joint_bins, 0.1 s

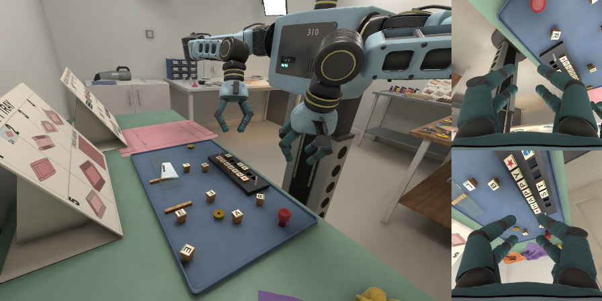R joints 80 39 -90 133 -111 72 121, 342 -6 168, 16 34 -93, -90 43 0, 30, tips 18 -23 131, 19 23 131, -19 23 131, -19 -23 131. L joints 94 79 -102 136 -76 77 14, 291 201 169, -22 -29 -93, 78 -63 1, 31, tips 19 23 131, 19 -24 132, -19 -23 131, -19 23 131. Torso joints 726. Base. Camera 671 471 374, -49 -75 -44, -85 52 6

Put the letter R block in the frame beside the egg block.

127 105 127 111 122 132 143 69 128 128 128 128 128 128 128 128 128 128 128 128 127 144 128 130 123 125 142 70 128 128 128 128 128 128 128 128 128 128 128 128 128 128 128 128
